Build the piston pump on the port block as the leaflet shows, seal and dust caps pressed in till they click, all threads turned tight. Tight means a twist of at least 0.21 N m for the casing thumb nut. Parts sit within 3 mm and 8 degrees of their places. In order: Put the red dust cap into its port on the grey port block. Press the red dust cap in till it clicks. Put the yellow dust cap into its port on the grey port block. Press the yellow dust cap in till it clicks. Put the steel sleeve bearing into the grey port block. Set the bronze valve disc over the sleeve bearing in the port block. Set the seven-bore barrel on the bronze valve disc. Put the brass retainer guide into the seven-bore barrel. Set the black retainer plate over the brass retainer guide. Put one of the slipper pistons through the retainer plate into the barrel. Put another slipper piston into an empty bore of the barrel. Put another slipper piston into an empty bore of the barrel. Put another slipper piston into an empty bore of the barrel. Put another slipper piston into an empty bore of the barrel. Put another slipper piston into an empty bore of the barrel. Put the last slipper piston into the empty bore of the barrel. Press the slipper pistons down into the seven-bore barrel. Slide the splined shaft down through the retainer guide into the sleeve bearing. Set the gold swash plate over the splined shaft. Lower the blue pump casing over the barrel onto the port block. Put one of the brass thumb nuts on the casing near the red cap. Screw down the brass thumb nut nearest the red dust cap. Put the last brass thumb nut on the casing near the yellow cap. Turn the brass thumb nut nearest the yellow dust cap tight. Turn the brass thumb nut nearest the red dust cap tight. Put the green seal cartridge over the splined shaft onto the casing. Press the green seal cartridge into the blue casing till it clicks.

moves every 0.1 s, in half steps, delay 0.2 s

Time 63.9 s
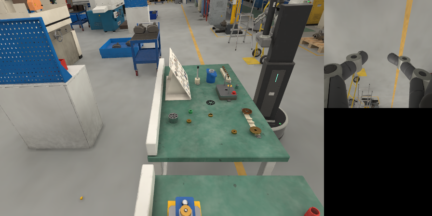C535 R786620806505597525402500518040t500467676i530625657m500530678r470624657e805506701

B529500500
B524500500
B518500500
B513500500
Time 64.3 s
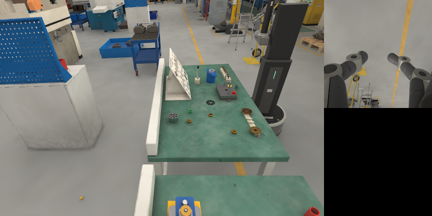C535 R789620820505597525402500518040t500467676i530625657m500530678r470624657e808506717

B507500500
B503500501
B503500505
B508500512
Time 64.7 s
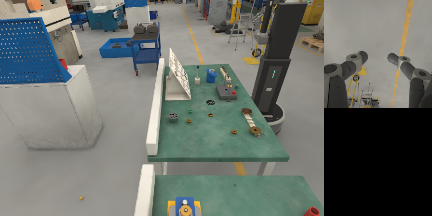C535 R790620825505597525402500518040t500467676i530625657m500530678r470624657e809506723

B514500518
B518501524
R498500502500498500500 B522501530
B527501534
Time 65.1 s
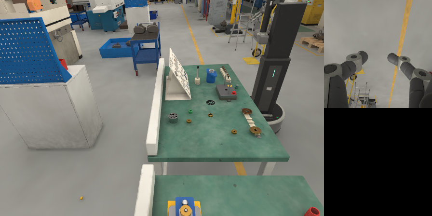C535 R785619830504597525401500514040t500467676i530625657m500530678r470624657e809506727

B531501539
R500502502 B535502545
B540502551
B543502554
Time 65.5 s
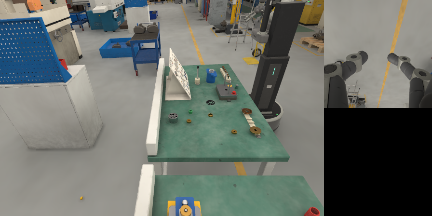C535 R771619843500597526400500502040t500467676i530625657m500530678r470624657e807507743

B546503559
B549503565
B552503567
R498500500 B555504570
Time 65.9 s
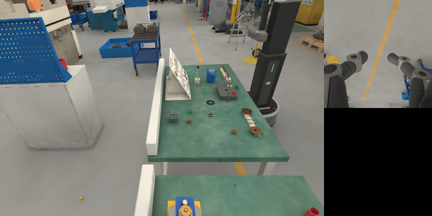C535 R747619861496597525401500484040t500467676i530625657m500530678r470624657e801507768

B558504574
B560505576
B561505579
R498500500 B562505580
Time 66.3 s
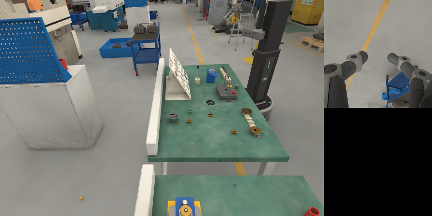C535 R713619878490597524407500463040t500467676i530625657m500530678r470624657e786507798

B563505580
B564505582
B565506583
B564506583
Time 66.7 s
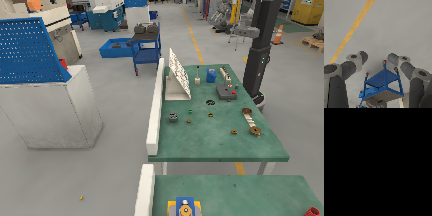C535 R671619886485597521419500441040t500467676i530625657m500530678r470624657e762507827

B564506581
B563505579
B562505579
B561505578
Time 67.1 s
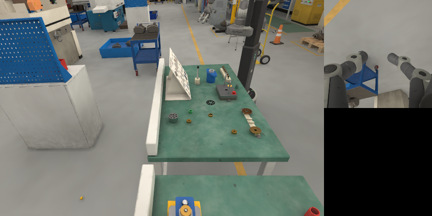C535 R627619884480597516438500422040t500467676i530625657m500530678r470624657e730507850

B560505576
B557505572
B554505569
B552504564
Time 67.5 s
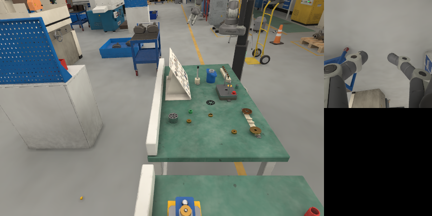C535 R587620871477597511458500409040t500467676i530625657m500530678r470624657e695507864

B550504559
B546503555
B542503551
B538502546
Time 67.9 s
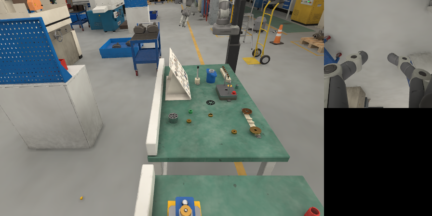C535 R556620853475597505479500402040t500467676i530625657m500530678r470624657e663507868

B535502540
R500500502 B531502534
B527501529
B522501522
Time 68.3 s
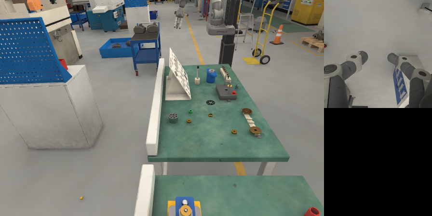C535 R537620836474597502494500400040t500467676i530625657m500530678r470624657e639506867

B518501518
B513501514
R502500502 B509500509
hold
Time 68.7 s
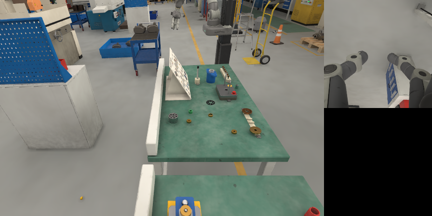C535 R527620826474597500502500400040t500467676i530625657m500530678r470624657e625507865

B503500502
B508500502
B516501502
B524500498
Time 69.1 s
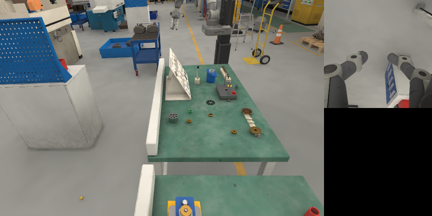C535 R526619825474597499503500400040t500467676i530625657m500530678r470624657e622507865

B532500494
B539500493
B545500493
B551499492
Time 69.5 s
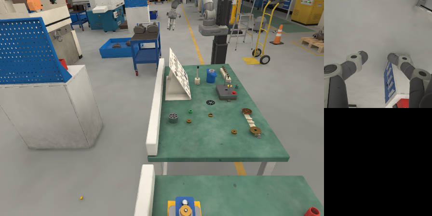C535 R514619823474597499504500400040t500467676i530625657m500530678r470624657e611507864

R498500500 B556499493
B561499495
B565499496
B568498496
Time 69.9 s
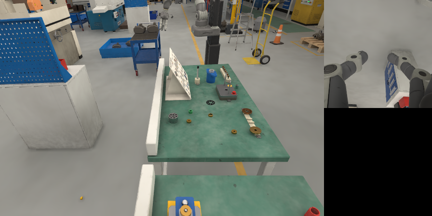C535 R491619823474597499503500400040t500467676i530625657m500530678r470624657e589507863

B569498496
B570498499
B570499501
B570499501
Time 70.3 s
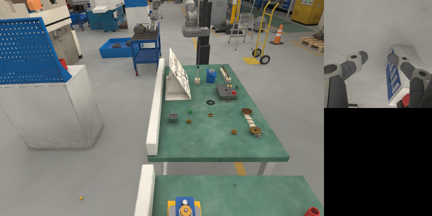C535 R460619824474597499502500400040t500467676i530625657m500530678r470624657e560507863

B569499500
B566499501
B562499502
B558499502
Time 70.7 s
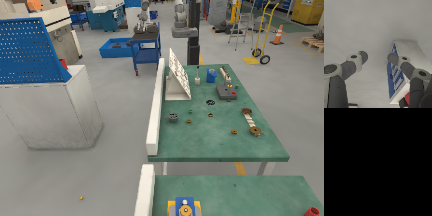C535 R430619824474597499502500400040t500467676i530625657m500530678r470624657e530507863

B554499502
B548499502
B542499502
B535499502
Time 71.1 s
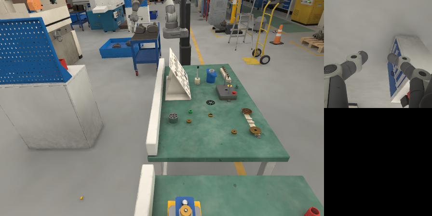C535 R405620823474597499502500400040t500467676i530625657m500530678r470624657e504507862

B528500502
B520500502
B513499500
B506499500
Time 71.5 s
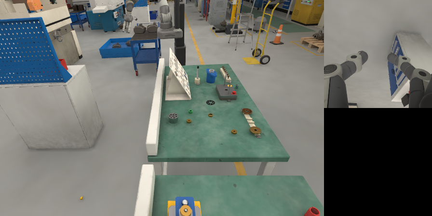C535 R390620823474597499502500400040t500467676i530625657m500530678r470624657e487507862

B508500508
B518500521
B531500538
R492504496 B542502554
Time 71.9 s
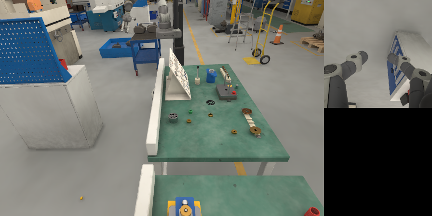C535 R387619820474597499504500400040t500467676i530625657m500530678r470624657e483507862

B550503566
B555503570
B556503570
R500500500 B553503568
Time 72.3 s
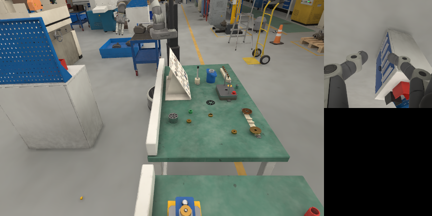C535 R369619797475597495520500402040t500467676i530625657m500530678r470624657e460507855

B546503561
B537502549
B526502533
R502498504 B513501517
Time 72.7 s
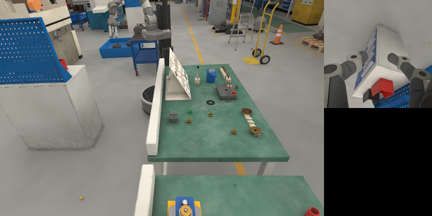C535 R355620767476597490538500408040t500467676i530625657m500530678r470624657e433507841

R502498504
R502498506
hold
hold
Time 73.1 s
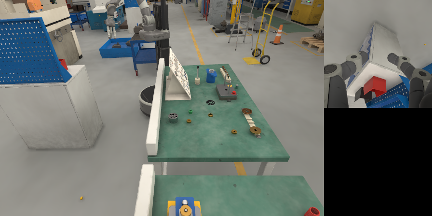C535 R353619760477597489542500409040t500467676i530625657m500530678r470624657e425506835

R500500498
hold
hold
hold
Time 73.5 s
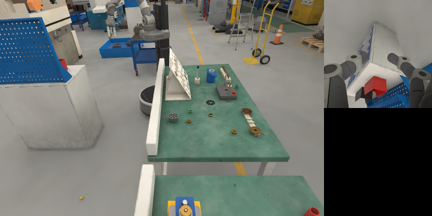C535 R353619761477597489542500409040t500467676i530625657m500530678r470624657e425507835

B501500501
B504500504
B510500509
B517500515
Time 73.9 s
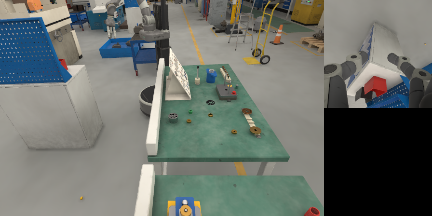C535 R353619761477597489542500409040t500467676i530625657m500530678r470624657e425507835

B523500521
B529501526
R500500498 B535501532
B541501535
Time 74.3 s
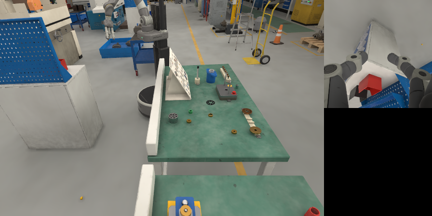C535 R349619751477597488547500412040t500467676i530625657m500530678r470624657e418507830

B546502540
B550502546
B555502550
B559503553
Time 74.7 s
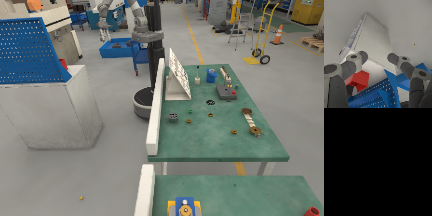C535 R340619728479597485557500418040t500467676i530625657m500530678r470624657e401507816

B563503558
R502500498 B565504559
R502500498 B568504562
B570504563
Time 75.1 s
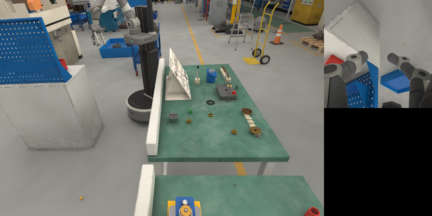C535 R334619694482597482570500429040t500467676i530625657m500530678r470624657e379507792

B571504563
B572505565
B572505566
B572505564
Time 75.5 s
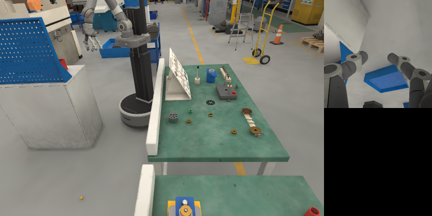C535 R333620654486597479583500444040t500467676i530625657m500530678r470624657e359507759

B571504563
B569504562
B567504561
B565504558
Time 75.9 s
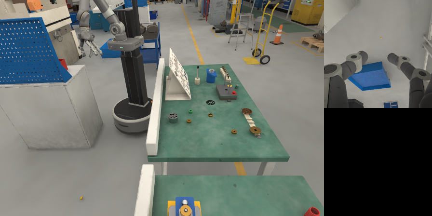C535 R341620614490597476592500462040t500467676i530625657m500530678r470624657e345507722

B561504555
B557504552
B553503547
B549503541
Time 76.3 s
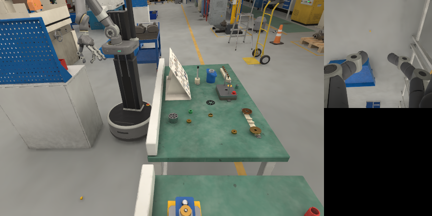C535 R355620579495597475598500479040t500467676i530625657m500530678r470624657e339507686

B544502538
B539502533
B533502528
B527501522
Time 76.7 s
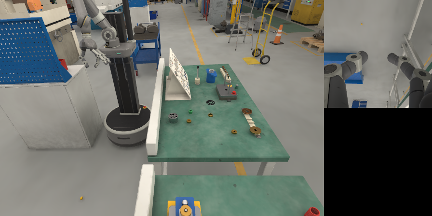C535 R369620556498597475600500492040t500467676i530625657m500530678r470624657e339507658

R498498502 B521501514
R496498502 B514501510
B508501506
B505501503
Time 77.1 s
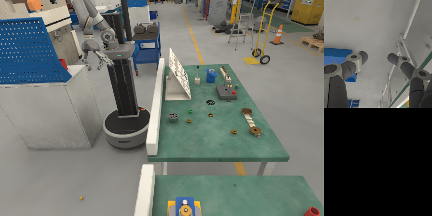C535 R377619545500597474600500499040t500467676i530625657m500530678r470624657e340506643

R500500502 B511501502
B524501502
B538501498
B549500494
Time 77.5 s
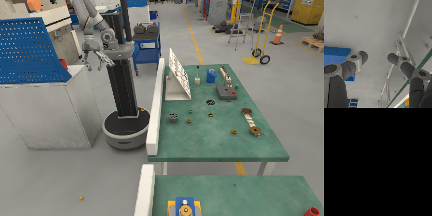C535 R379619541500597474600500501040t500467676i530625657m500530678r470624657e341507639

B555500493
B558499494
B557499495
B553499496
